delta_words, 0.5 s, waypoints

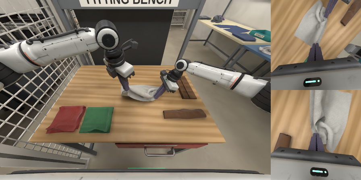R 143 496 377, -37 93 -6, -15 0 99, 3. L -48 345 319, 12 98 12, 71 0 -70, 2. Base. Head 0 49. Camera 1374, 0 75 66, 100 0 0

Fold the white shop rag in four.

R right 1 up 23 near 6 cw 1 tipright 1 open 1 L left 5 up 11 away 5 cw 6 close 1 B500500500 E500500
